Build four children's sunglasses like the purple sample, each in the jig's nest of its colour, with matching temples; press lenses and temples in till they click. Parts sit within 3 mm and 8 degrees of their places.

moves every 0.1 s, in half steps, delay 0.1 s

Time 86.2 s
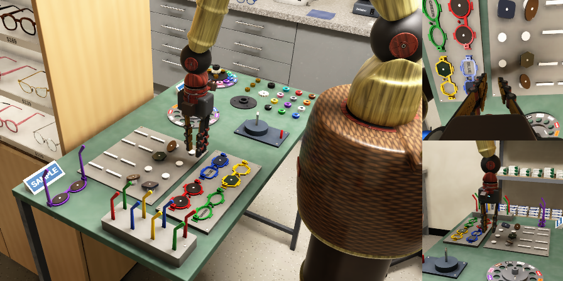C534 R483675505501600500414501551036e523511493

R408498507
R423498505
R441500506
R464504503
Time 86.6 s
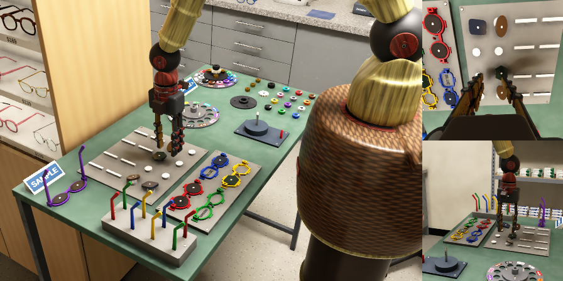C534 R465676507501600500414501551047e517517493

R481504502
R494502499
R500498500
hold
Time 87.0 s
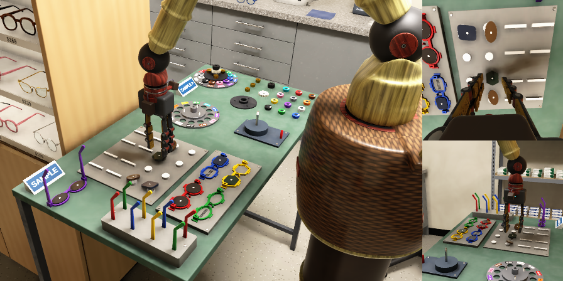C534 R461677507500600500414500551047e515519493

hold
R503510500
R503522500
R503524500
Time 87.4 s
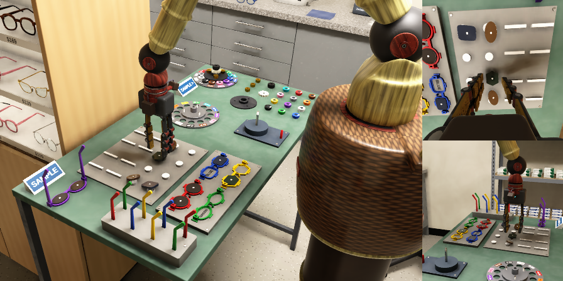C534 R461678507500600500414500551047e514521493

R500516500500500500483
R503508500
R504504499
hold
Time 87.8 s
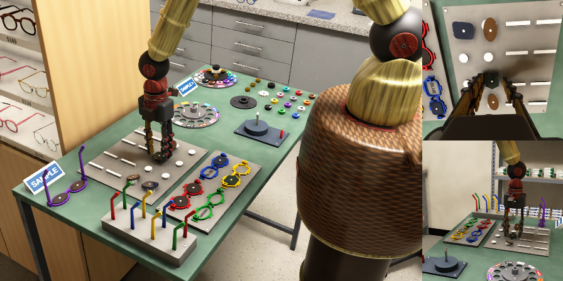C534 R461682507501600500414500551046e513523493

hold
hold
hold
hold
